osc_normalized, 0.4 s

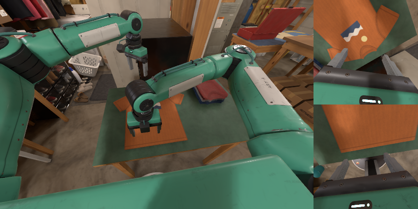R 343 2 135, -2 0 -100, 0 -100 0, 95. L 655 11 241, 0 0 -100, 71 70 0, 95. Base. Head -9 49. Camera 133 -12 548, 65 -10 -75, -15 -99 0

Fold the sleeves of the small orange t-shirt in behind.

[-0.001, 0.034, -0.070, -0.001, 0.004, 0.001, -0.59, 0.059, 0.024, -0.148, 0.000, 0.000, -0.448, -0.62, 0.000, 0.000, 0.000, 0.000, 0.000]
